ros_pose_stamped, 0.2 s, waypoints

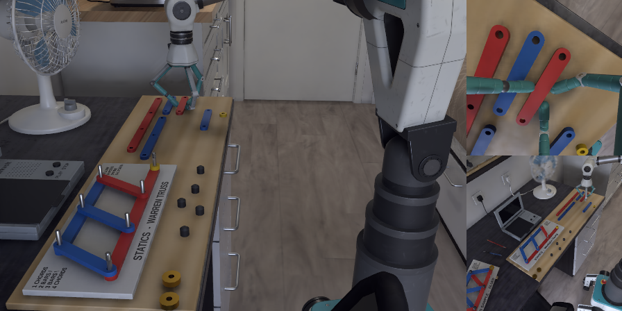R 385 -549 -9, 0 0 -100, -97 24 0, 25, tips 0 -21 167, 13 9 168, -17 10 168. Base. Camera 495 778 513, -16 -88 -44, -98 19 0
pose: {position: {x: 0.3847, y: -0.5493, z: -0.0089}, orientation: {x: -0.615, y: 0.789, z: -0.001, w: 0.001}}
gripper: {position: 0.0246}
thumb: {thumb_x: 0.0000, thumb_y: -0.0212, thumb_z: 0.1669}
index: {index_x: 0.0131, index_y: 0.0087, index_z: 0.1676}
middle: {middle_x: -0.0166, middle_y: 0.0095, middle_z: 0.1675}
base: {forward: 0.0000, left: 0.0000, turn_left: 0.000}

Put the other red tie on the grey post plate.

pose: {position: {x: 0.3849, y: -0.5492, z: -0.0055}, orientation: {x: -0.615, y: 0.789, z: 0.000, w: 0.000}}
gripper: {position: 0.0062}
thumb: {thumb_x: 0.0000, thumb_y: -0.0163, thumb_z: 0.1650}
index: {index_x: 0.0091, index_y: 0.0047, index_z: 0.1646}
middle: {middle_x: -0.0102, middle_y: 0.0058, middle_z: 0.1638}
